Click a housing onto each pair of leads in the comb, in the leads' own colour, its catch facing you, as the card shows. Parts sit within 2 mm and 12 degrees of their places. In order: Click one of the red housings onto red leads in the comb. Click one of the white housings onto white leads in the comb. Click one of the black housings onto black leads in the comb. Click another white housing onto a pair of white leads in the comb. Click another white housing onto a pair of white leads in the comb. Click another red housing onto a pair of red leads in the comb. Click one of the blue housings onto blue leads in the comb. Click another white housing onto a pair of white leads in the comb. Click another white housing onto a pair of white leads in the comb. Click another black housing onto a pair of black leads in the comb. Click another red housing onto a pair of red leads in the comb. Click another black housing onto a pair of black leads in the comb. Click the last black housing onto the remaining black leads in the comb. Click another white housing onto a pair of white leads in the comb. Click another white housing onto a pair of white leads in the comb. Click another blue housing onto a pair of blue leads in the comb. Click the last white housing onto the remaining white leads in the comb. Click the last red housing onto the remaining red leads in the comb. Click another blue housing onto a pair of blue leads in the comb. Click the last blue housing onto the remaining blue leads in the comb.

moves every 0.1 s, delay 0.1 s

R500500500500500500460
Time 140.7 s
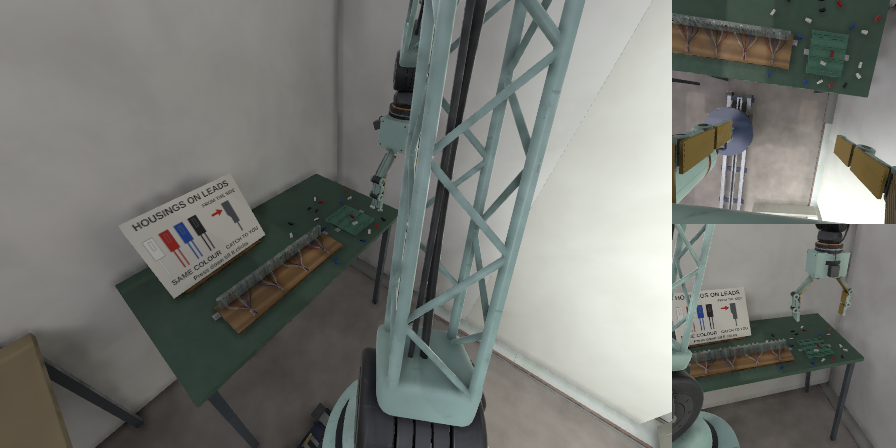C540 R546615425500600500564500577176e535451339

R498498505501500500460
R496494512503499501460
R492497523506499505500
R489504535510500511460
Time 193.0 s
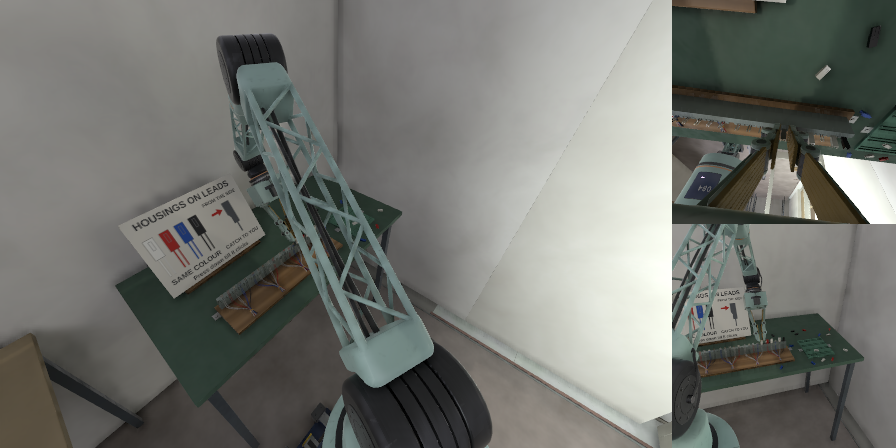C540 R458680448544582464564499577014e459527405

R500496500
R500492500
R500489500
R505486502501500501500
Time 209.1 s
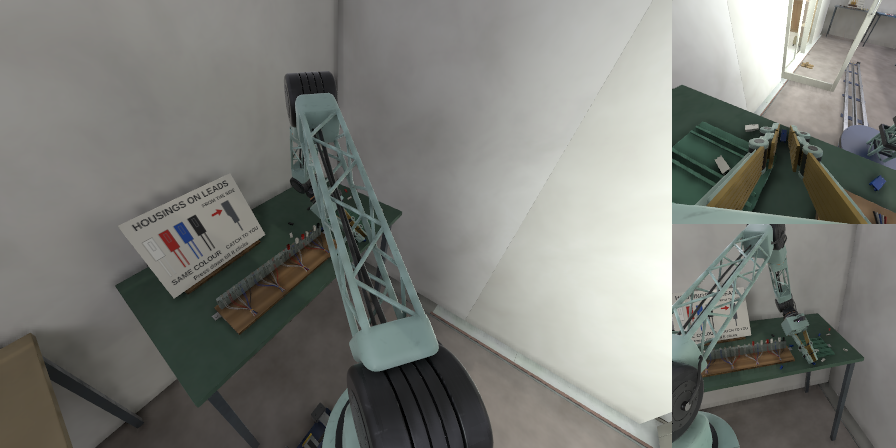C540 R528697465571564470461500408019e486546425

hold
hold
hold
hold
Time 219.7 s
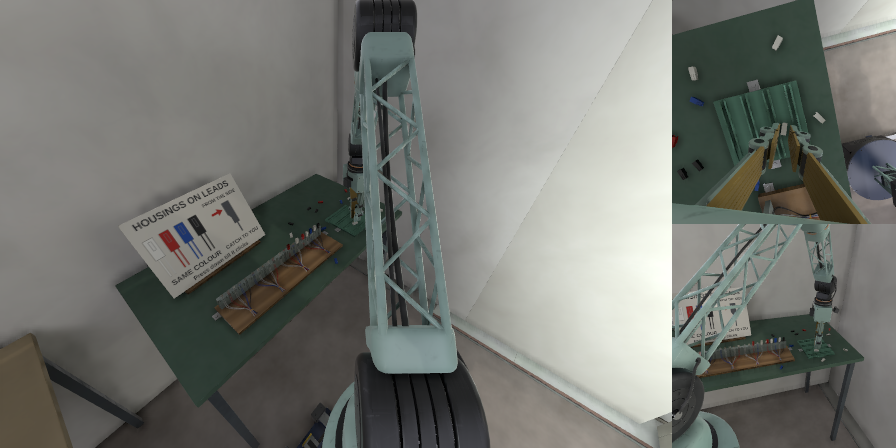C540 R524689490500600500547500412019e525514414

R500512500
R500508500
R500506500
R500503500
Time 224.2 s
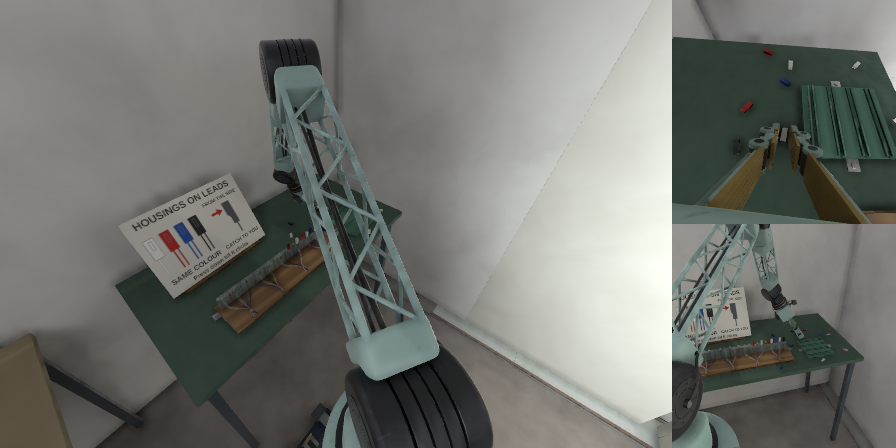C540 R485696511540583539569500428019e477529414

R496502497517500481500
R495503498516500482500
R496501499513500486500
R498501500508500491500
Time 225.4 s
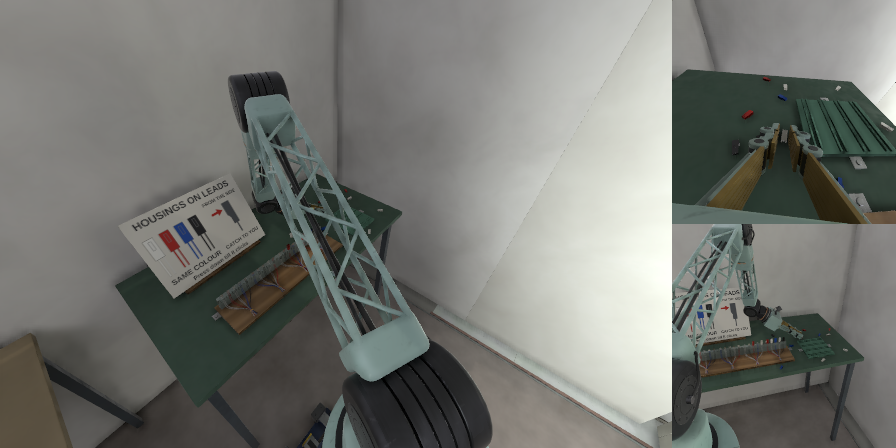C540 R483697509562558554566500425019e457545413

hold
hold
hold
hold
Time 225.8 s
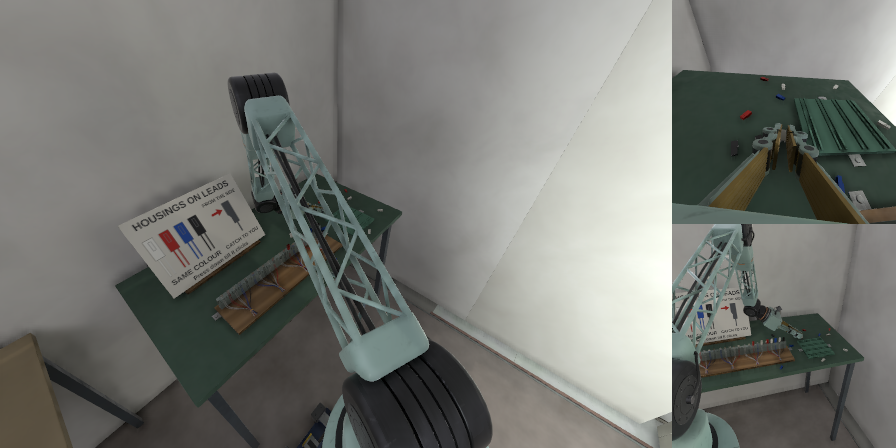C540 R484697509562557553565500424010e457545413

hold
hold
R500497500
R500493499
R498485497498498500500
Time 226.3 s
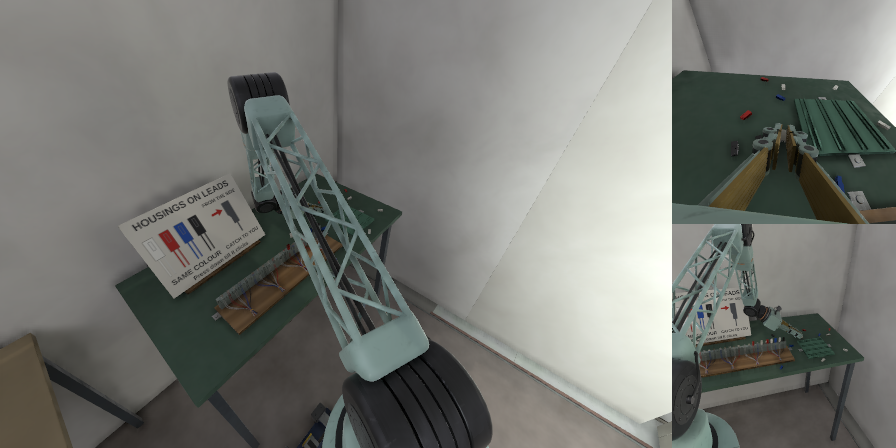C540 R484696509562557553565500424010e457545413

R496478493495496500500
R493473486489492500500
R491472479482488500500
R488474474478485500500
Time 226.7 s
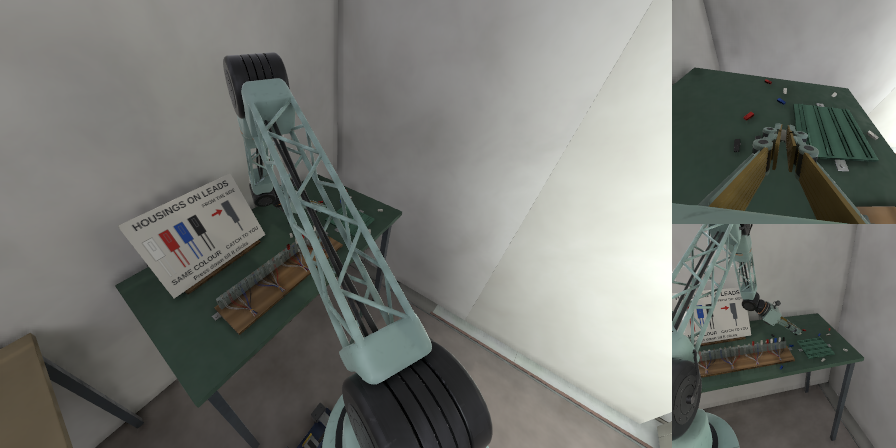C540 R482688505558562553572493431010e459535409

R485476470476485501500
R484481469475485501500
R484484470476485501500
R485487470477485500500
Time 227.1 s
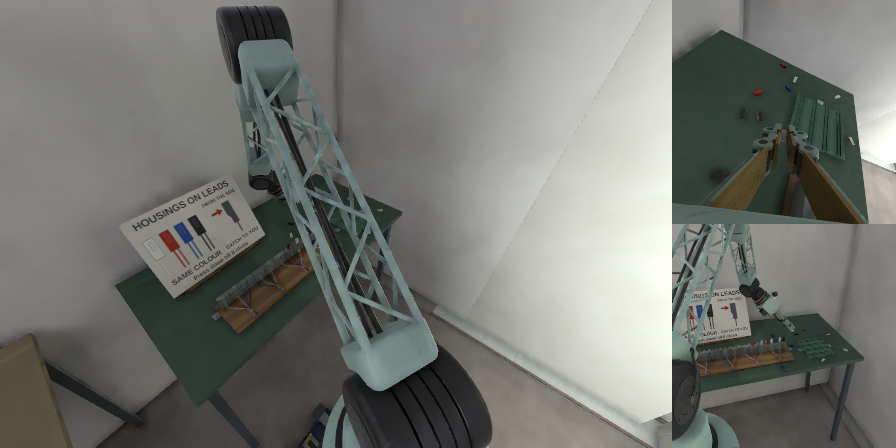C540 R476678493547576544585474454010e464516401

R484488470478486501500
R484489470478486501500
R484492470478486501500
R483492470478486501500
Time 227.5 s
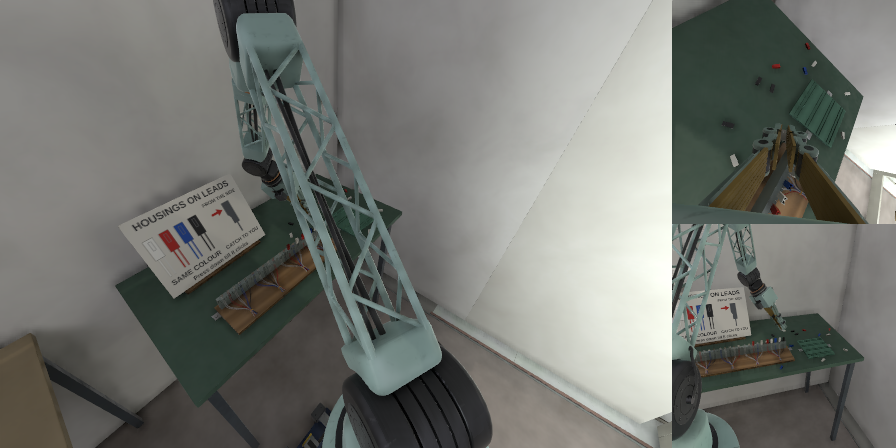C540 R469674481540587530592464482010e467506394

R482493468477485500500
R482494467476485500500
R481494464476484500500
R480495463475484501500
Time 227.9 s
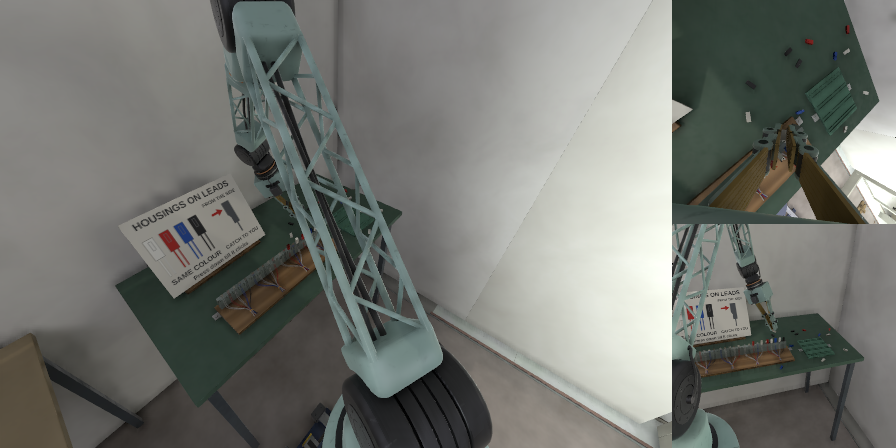C540 R462671468536593512592463513010e467502391

R478496461474483501500
R478498460473483500500
R478500459473483500500
R478500459474483500500
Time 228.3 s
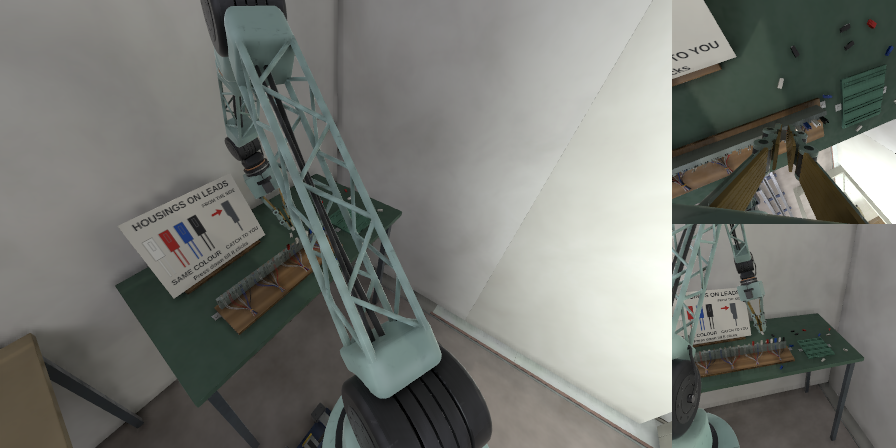C540 R454669452536593490584473547010e463503390

R479502461475484500500
R481503464478486500500
R485505471482489500500
R488507476485491500500
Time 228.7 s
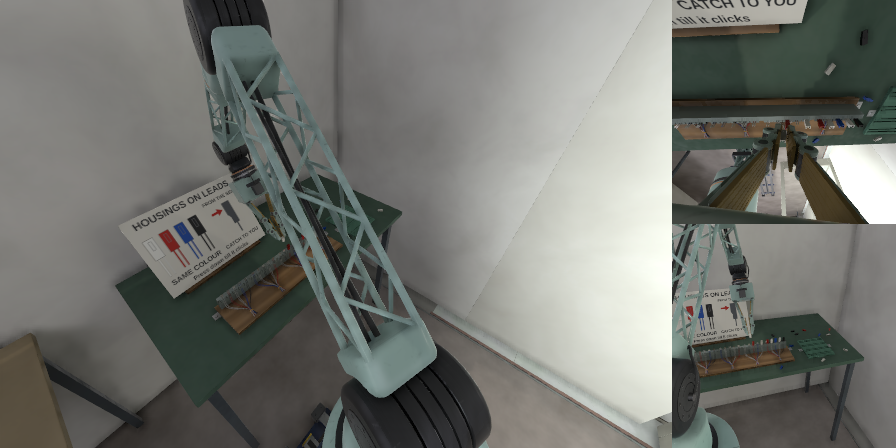C540 R446669436541586471570490571010e456510391

R491507484489494500500
R495508490493497500500
R498506495497499500500
hold
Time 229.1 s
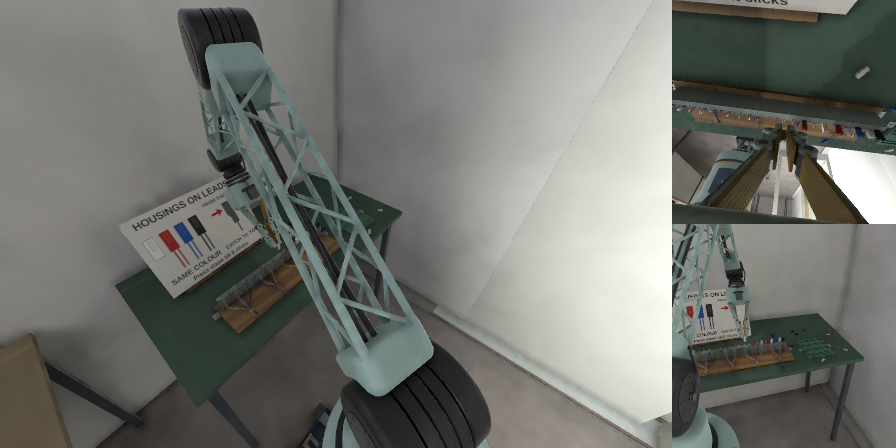C540 R443672430544582463564500577010e450516393

hold
hold
R500504500
R500508500499500501500
R500510500
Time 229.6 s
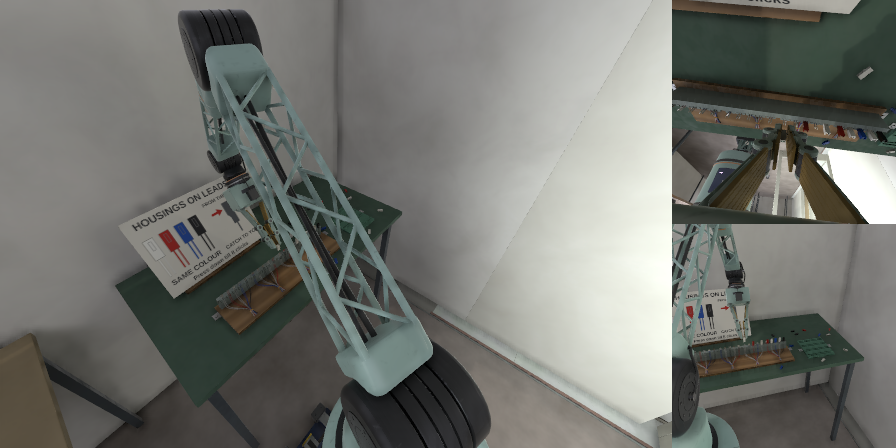C540 R443673430544582463564500577010e450517394

R500508501
R500506500
R500505500501500500500
R500504500
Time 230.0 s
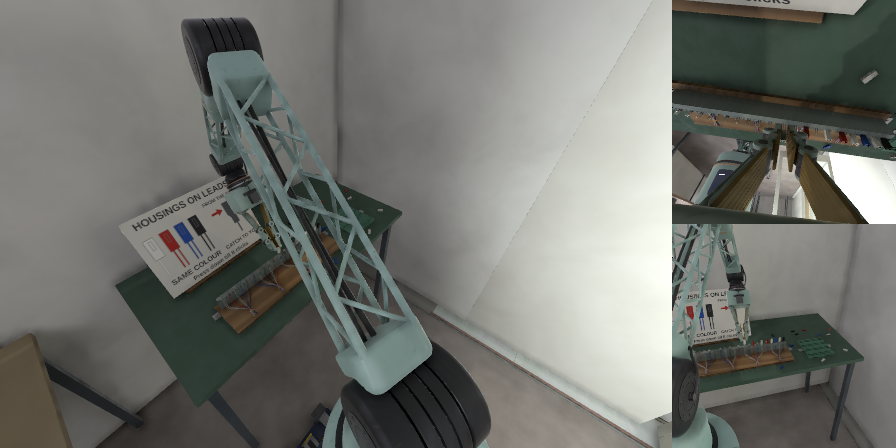C540 R443676430543582462564501577010e450520395

hold
R500500500
hold
R500501500
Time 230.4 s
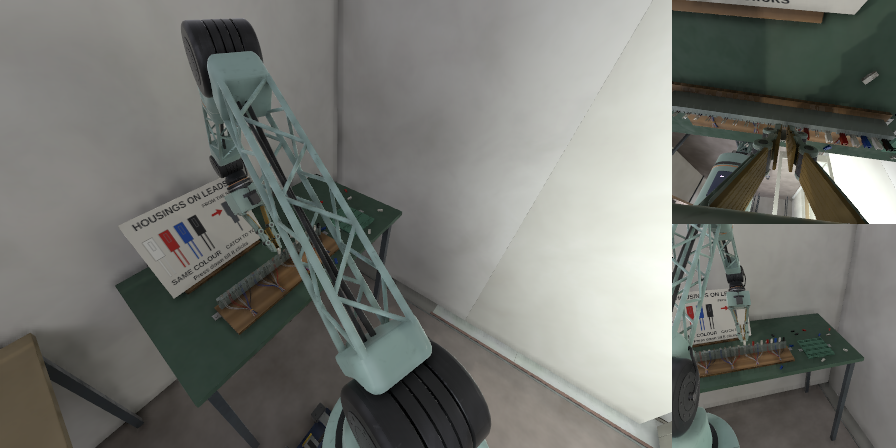C540 R443677430543582463564501577010e449520395

R500505500
R500510500
R500513500
R500514500
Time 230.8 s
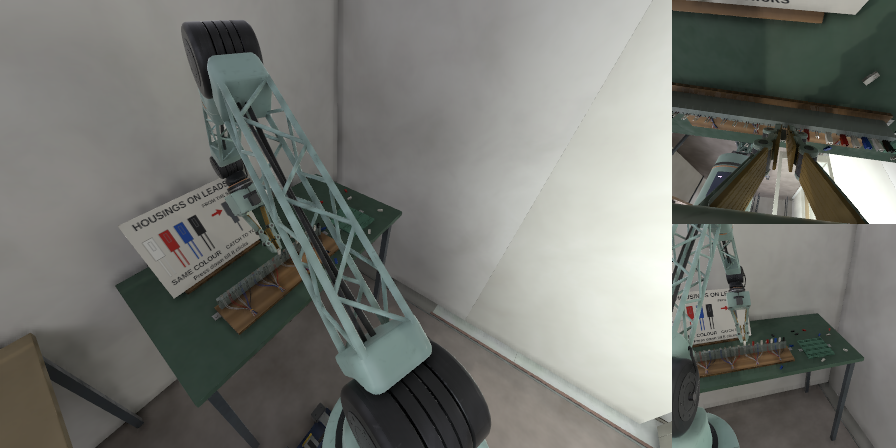C540 R443679430544582463564500577010e449521396

R500511500
hold
hold
R501502500
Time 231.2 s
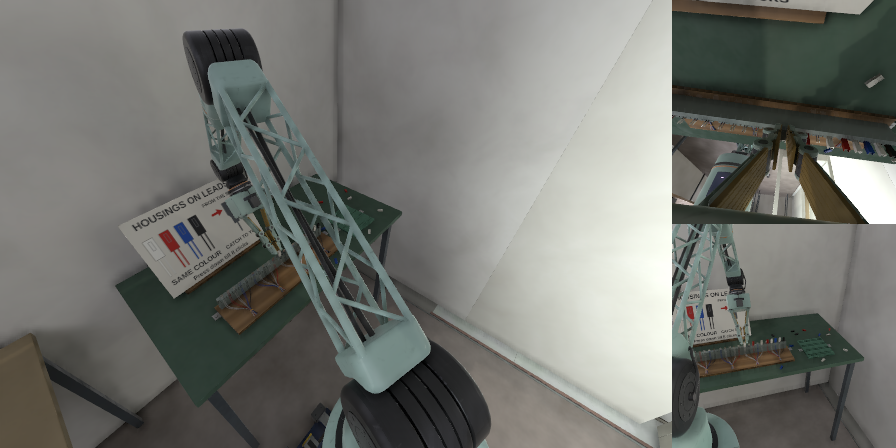C540 R443681431545581462564500576010e448524397

R500499500
R500498500
R500498500
hold
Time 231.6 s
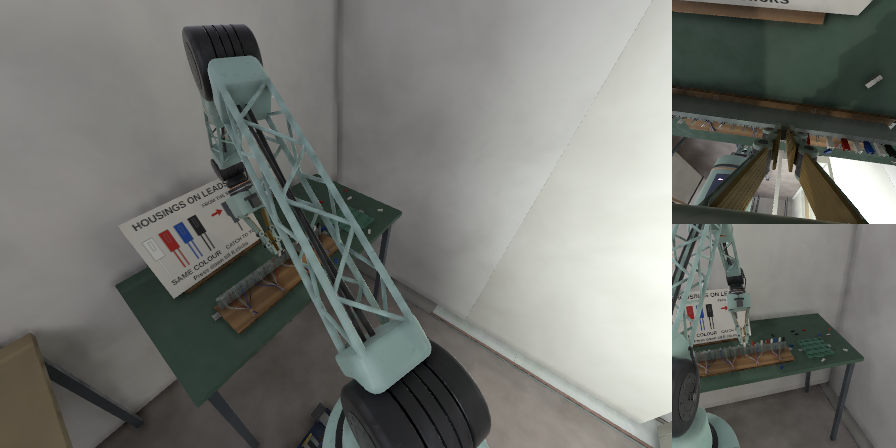C540 R443681430543582463564500577010e449522396

hold
R500498500499500499510
R500498500500500499504
hold
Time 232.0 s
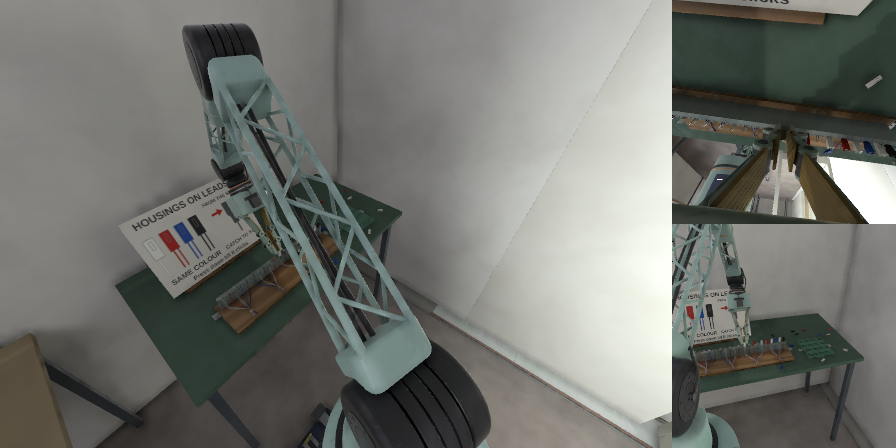C540 R443680430543582463564501577011e449522396

R500500499500500500500
R500501500
hold
R500499500
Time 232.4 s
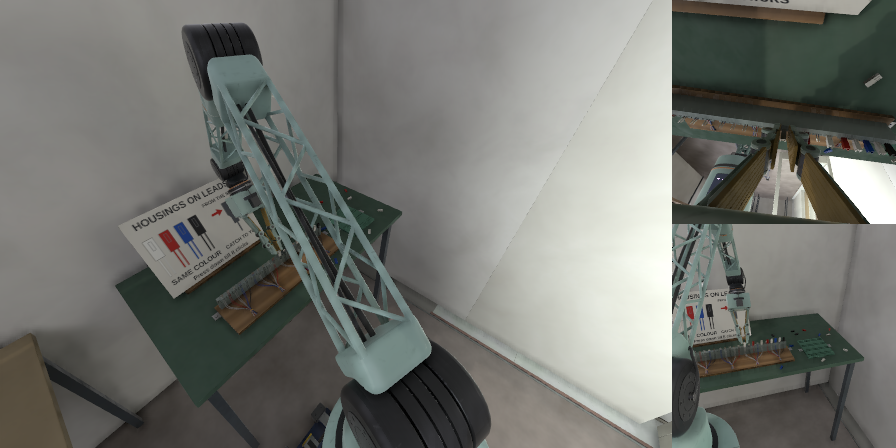C540 R443680430543582463564500577014e449522396

R500496500
R500492500
R500488500
R501485504501501501500
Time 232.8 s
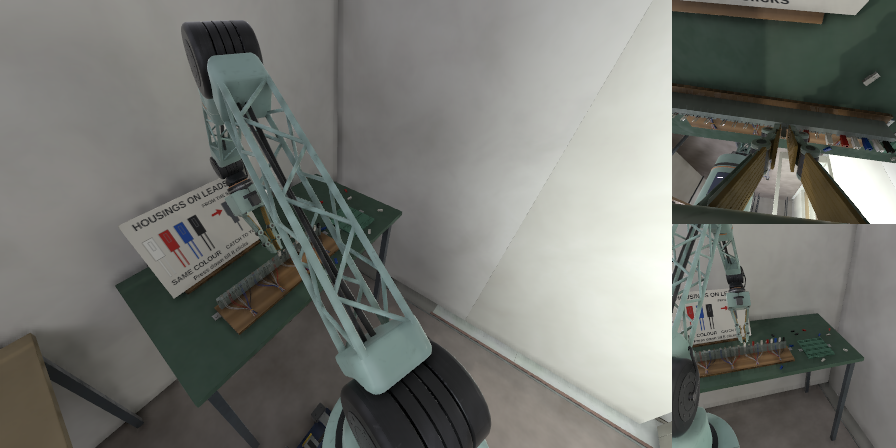C540 R443678430543582463564500577014e449521395

R502483511503503502500
R504485523506507504505
R506492536509511507500
R508500546513514509500
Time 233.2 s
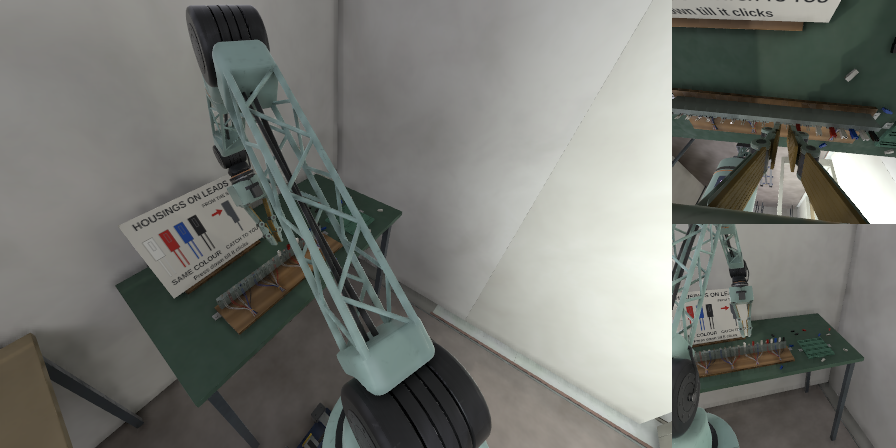C540 R444672437538586466569498572019e453516395

R510507550515515511500
R509515550517515511500
R510521549517516512500
R508526544517515511500
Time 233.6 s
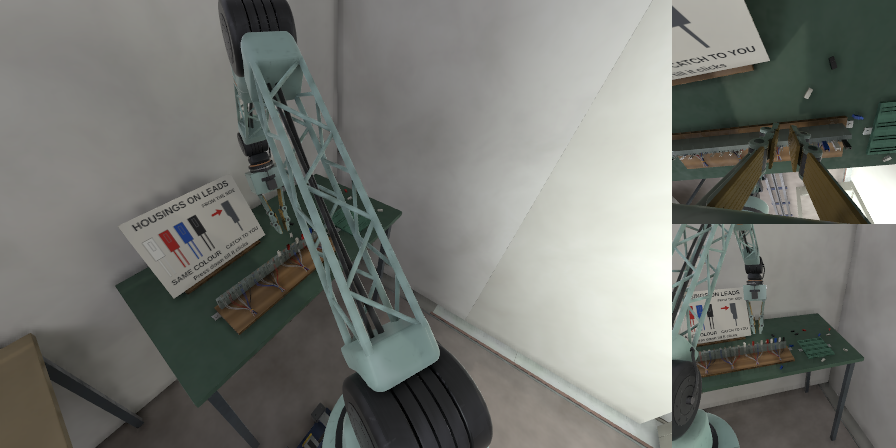C540 R447676457520595477583496555019e466513399

R509527536517514511500
R505527526515512509500
R505524515512509507500
R502519508509506505500
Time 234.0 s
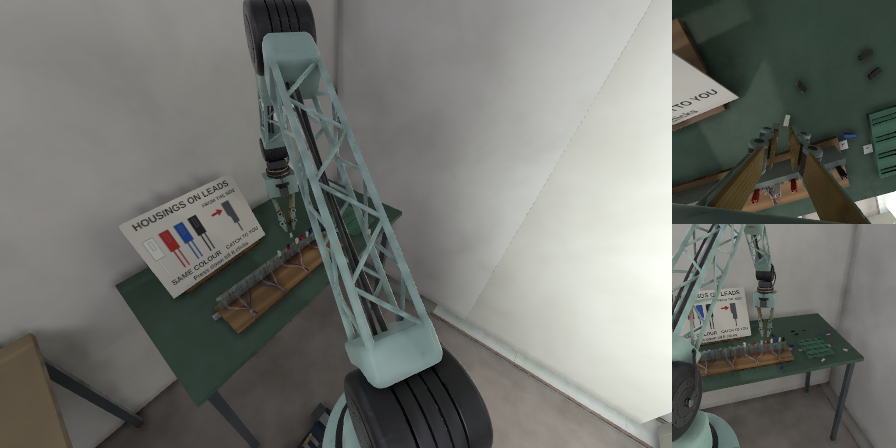C540 R450686470505600493593499538019e475513404

R501514503506503504500
R500508501504502502500
hold
hold
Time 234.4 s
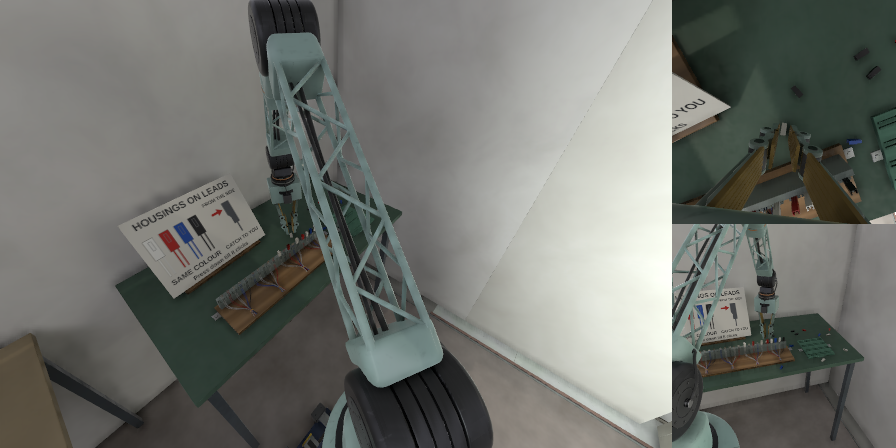C540 R451692472500600499594500533019e477514405

hold
hold
R500506500
R500512500
R500515500
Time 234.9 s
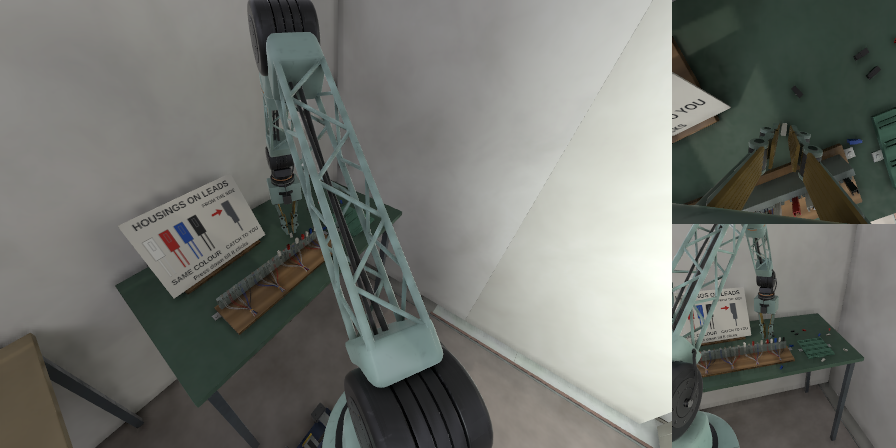C540 R451692472500600500594500533019e476514405

R500511500
R500507500
R500506500
R500504500
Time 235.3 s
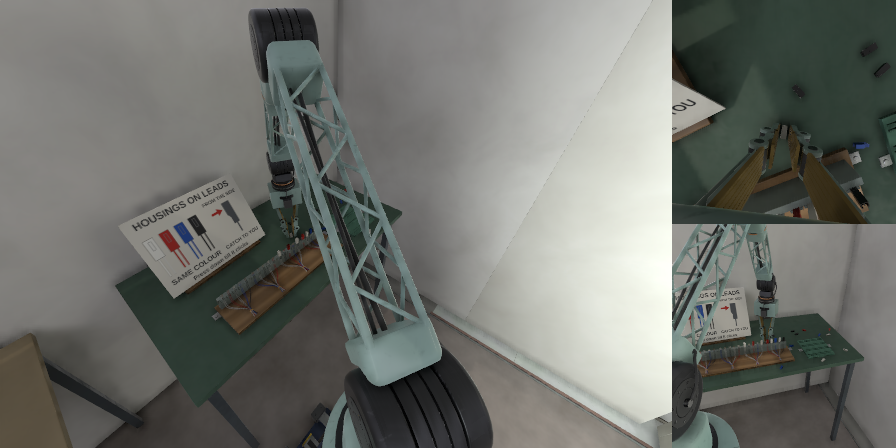C540 R451697472500600500594500533019e476517407

R500502500500500500481
hold
hold
hold
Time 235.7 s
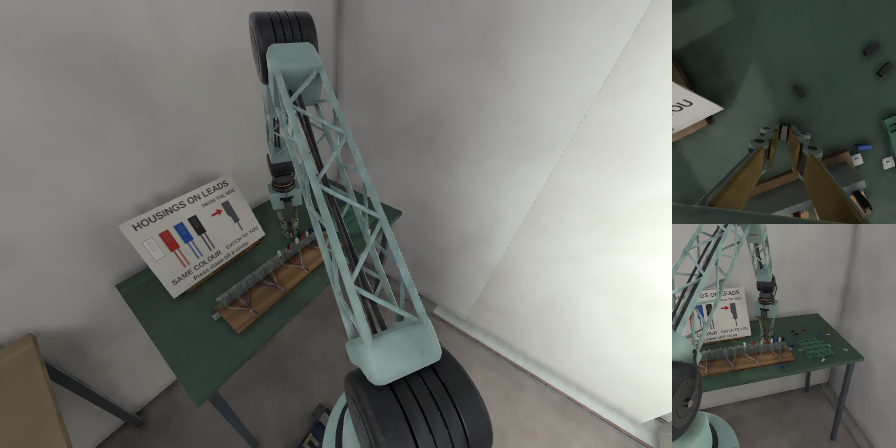C540 R451698472500600500594500533019e476518407

hold
hold
hold
R500497500
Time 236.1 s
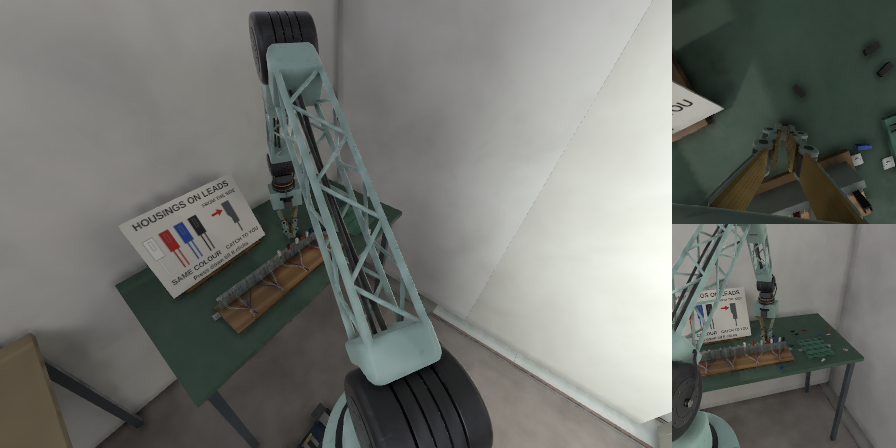C540 R451698472500600500594500533010e476518407

R500493501500499500500
R502485505500494500500
R504479512500488500500
R508479525500481500500
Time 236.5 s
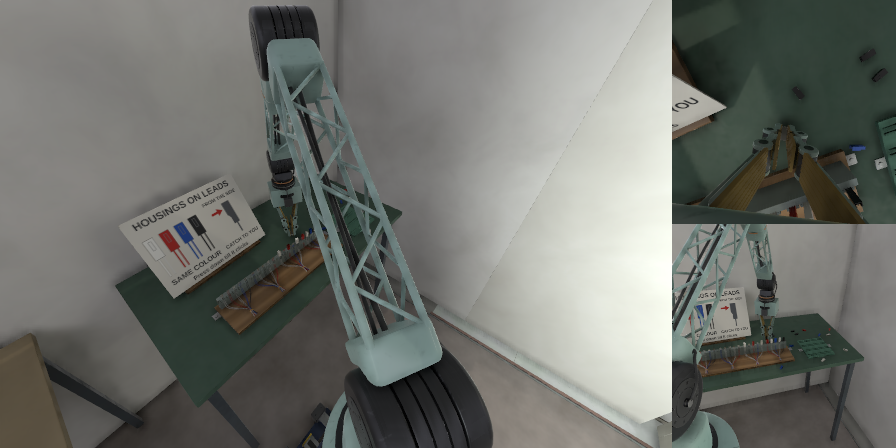C540 R451694473500600500592500539010e476516406

R512484535499475500500
R515494542499472500500
R516500542500472500500
R514508538502475501500
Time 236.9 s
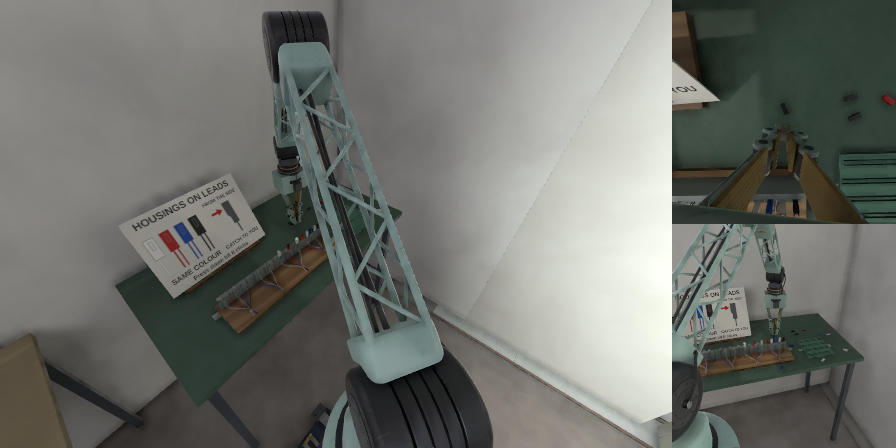C540 R456688487500600498573501568010e481518409

R512512531502478500500
R508516521502483500500
R504517513502488500500
R503516505502493500500
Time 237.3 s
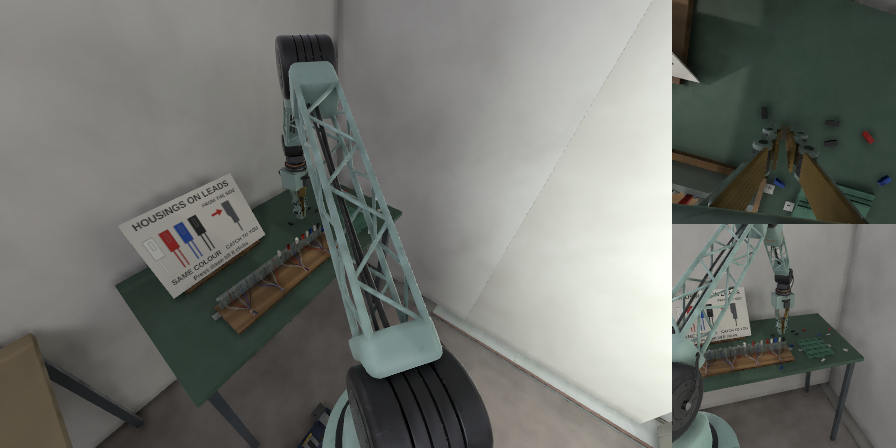C540 R460693498500600498550502586010e485528416

R501512502
R500508500
R500506500
hold
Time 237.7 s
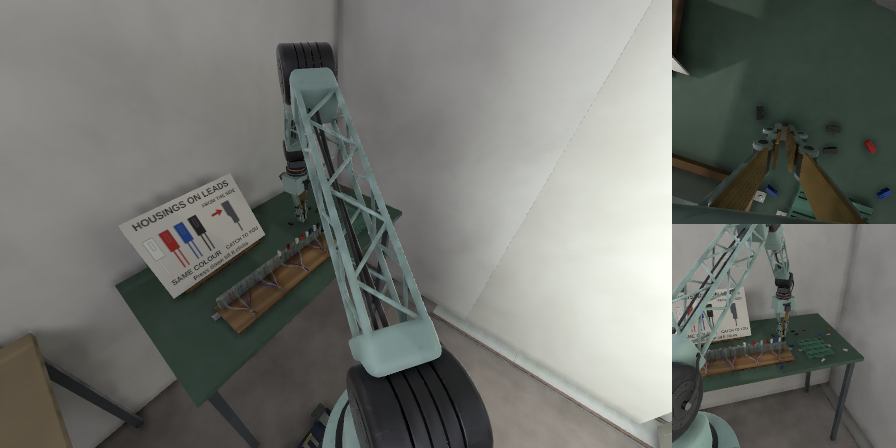C540 R461698499500600500547500588010e485531418

R500501500500500500510
R500500500500500500509
hold
hold
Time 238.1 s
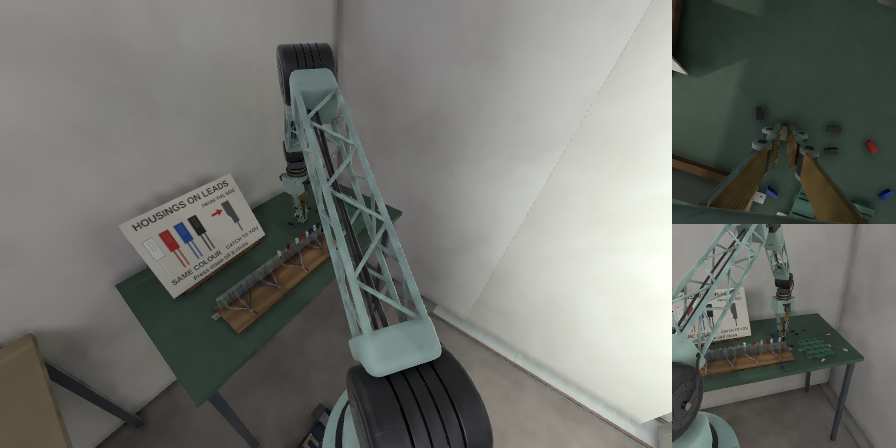C540 R461698499500600500547500588018e485531418

R500500500501500501500
R500499499503500507500
R501498498506500512500
R504497499507500514500
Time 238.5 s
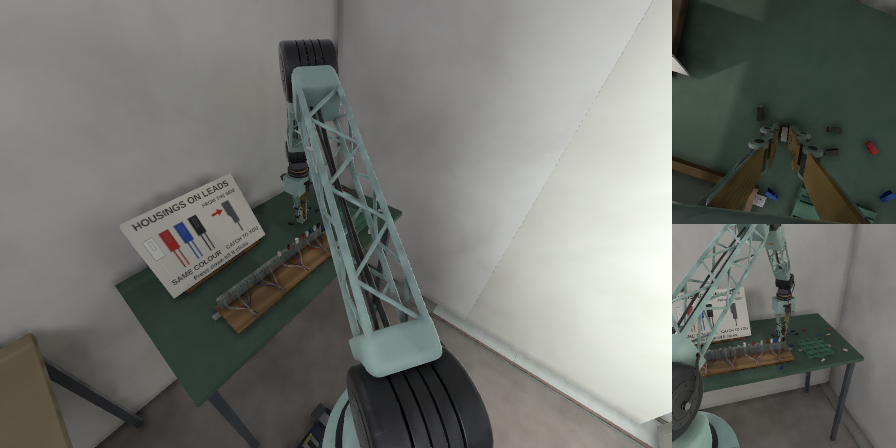C540 R461698499495600503547500588019e486530417

R502497499507500514500
R503498499506500513500
R503498499506500513500
R502498499506500512500
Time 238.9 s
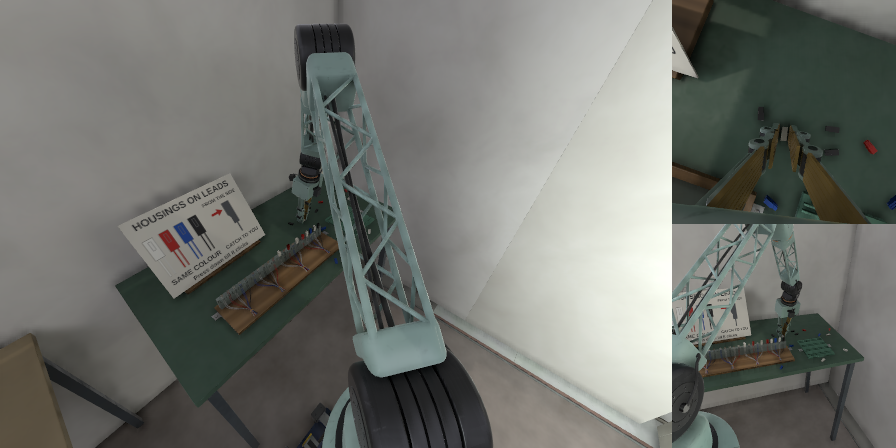C540 R461697498478597512547500588019e495523416

R502499499505500512500
R502499499505500511500
R503499499505500511500
R502499499505499511500
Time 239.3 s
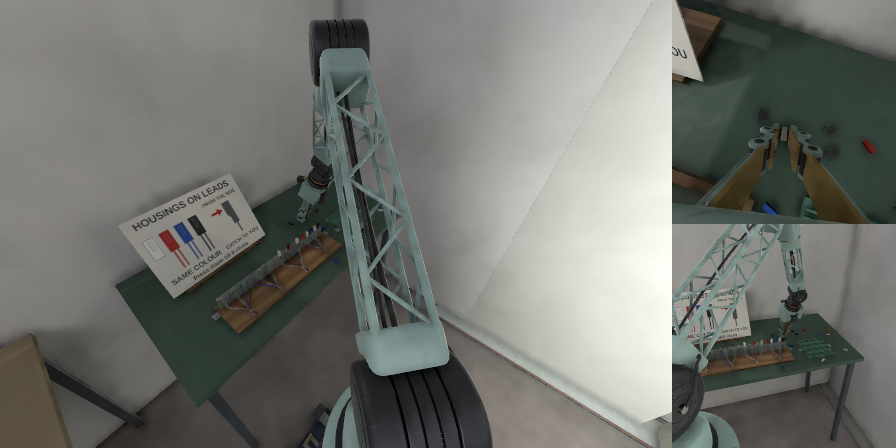C540 R462697498464591520547499588019e502521416

R502500499506499512500
R502500500506500513500
R503500499507500514500
R503501499508500517500
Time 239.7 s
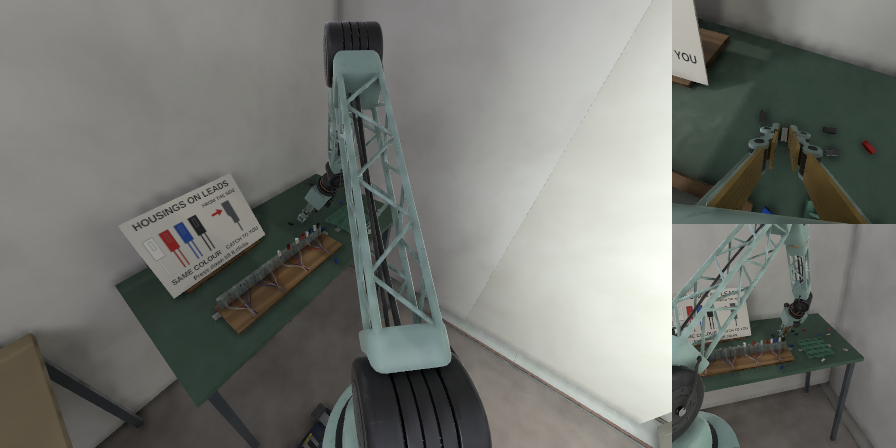C540 R463696498451583527547500588019e510522418

R503502498510499521500
R504501499511500521500
R504501500509500518500
R502501500506500512500
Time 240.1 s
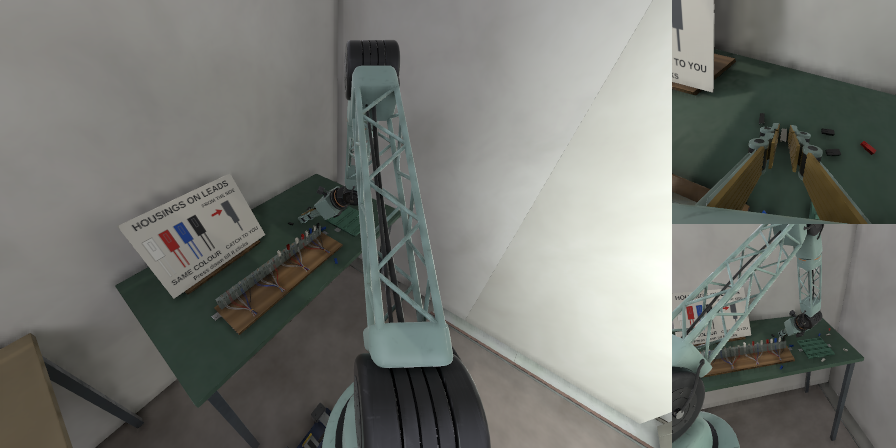C540 R464697497433564537548500588019e521531423

hold
hold
hold
hold
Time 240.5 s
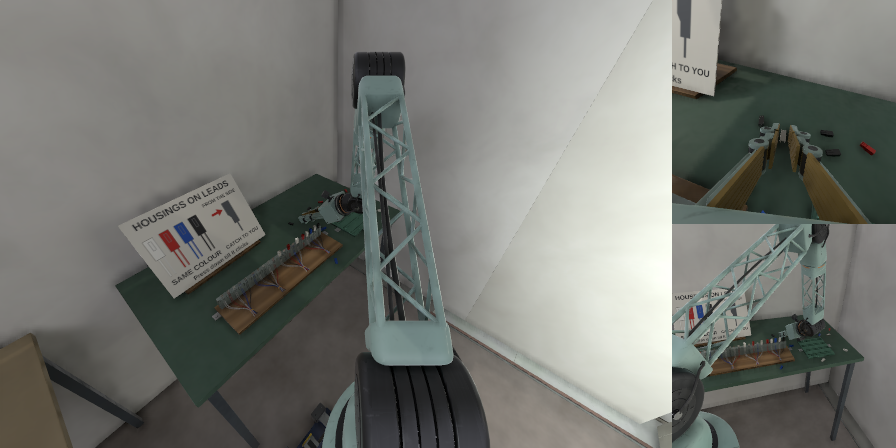C540 R465697497428558539547500588019e525536426

R500500499500499500481
hold
hold
hold
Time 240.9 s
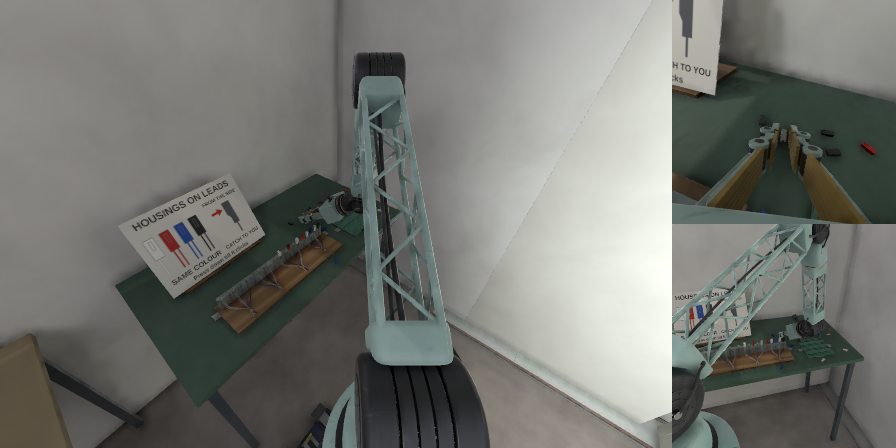C540 R465697497428558538547500588015e526537426

hold
hold
R500498500
R500495500
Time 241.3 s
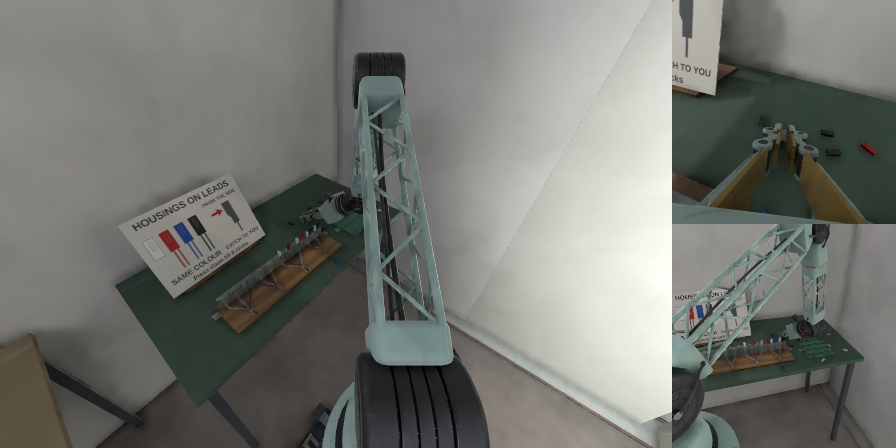C540 R465697497428558538547500588010e526537426

R500489499499500500500
R499482496498500500500
R495475488493498498500
R491470479487497496500
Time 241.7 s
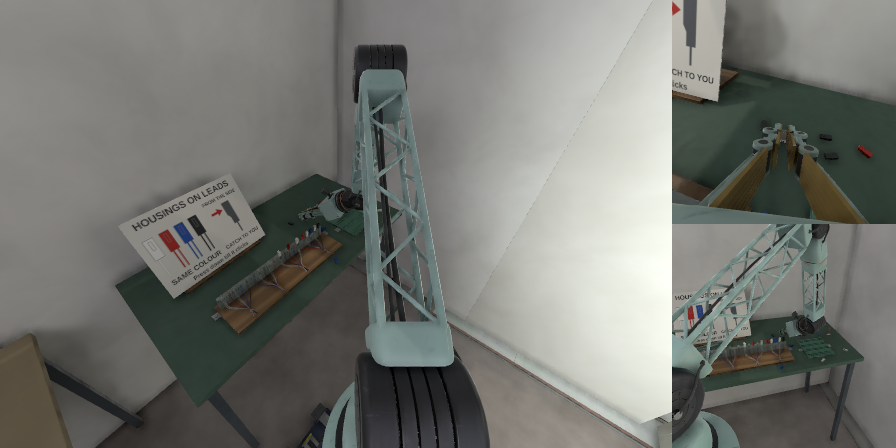C540 R465692496428558537547502588010e526533424

R489470472482496493500
R487473468480497491500
R486478465480497490500
R485481463481497489500
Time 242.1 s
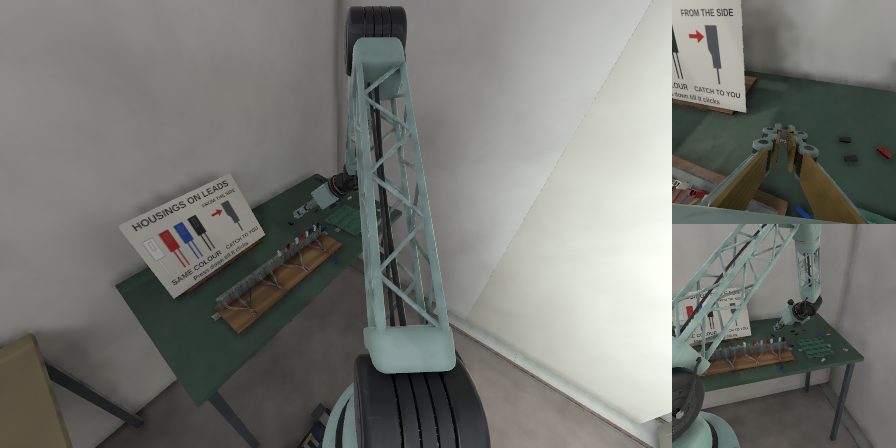C540 R460680484433571521546518587010e521516415

R484482460482497488500
R483484458482498486500
R483486458482499485500
R483489458482498484500
